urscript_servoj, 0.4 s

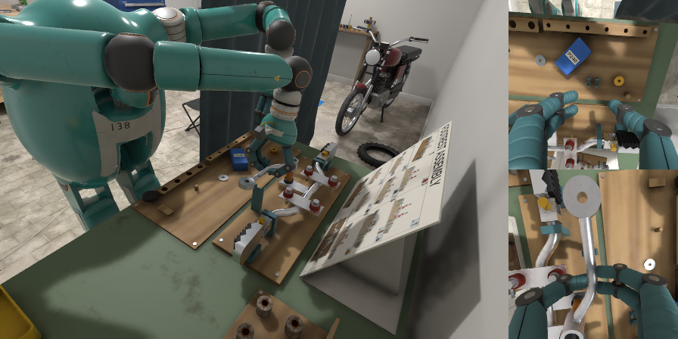R joints 110 4 -84 39 99 -95 -120, 514 85 955, -5 -17 -98, -100 6 4, 6, tips 0 -13 129, 12 10 130, -12 9 130. L joints 87 80 -67 117 99 -88 -32, 410 264 993, 1 0 -100, -1 100 0, 43, tips 0 31 145, 12 -30 146, -12 -30 146. Torso joints 472. Base. Camera 762 -406 1346, -41 71 -57, 83 55 9
servoj([1.9141, 0.0745, -1.4683, 0.6829, 1.7279, -1.6547, -2.0994]) # right
rq_move(244) # right
set_thumb([0.000, -0.013, 0.129]) # right
set_index([0.012, 0.010, 0.130]) # right
set_middle([-0.012, 0.009, 0.130]) # right
servoj([1.5255, 1.3985, -1.1760, 2.0464, 1.7222, -1.5341, -0.5597]) # left
rq_move(167) # left
set_thumb([0.000, 0.031, 0.145]) # left
set_index([0.012, -0.030, 0.146]) # left
set_middle([-0.012, -0.030, 0.146]) # left
set_torso([0.472])
set_base([0.000, 0.000, 0.0000])

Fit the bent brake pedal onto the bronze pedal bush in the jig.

servoj([1.9095, 0.0938, -1.4668, 0.7217, 1.7254, -1.6512, -2.0808]) # right
rq_move(255) # right
set_thumb([0.000, 0.007, 0.114]) # right
set_index([0.012, -0.009, 0.118]) # right
set_middle([-0.012, -0.009, 0.118]) # right
rq_move(168) # left
set_base([0.000, 0.000, -0.0002])
